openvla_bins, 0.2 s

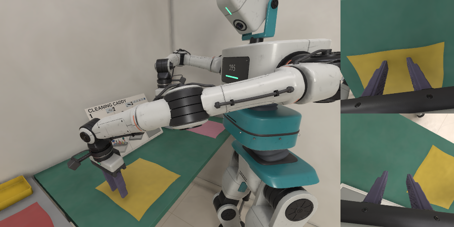R -13 36 801, 7 95 31, -33 32 -89, 46. L -188 280 598, 15 89 44, -81 -15 57, 47. Base. Camera 480, -5 -95 -32

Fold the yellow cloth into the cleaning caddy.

115 135 108 128 99 123 91 128 128 128 128 128 128 93 128 128 128
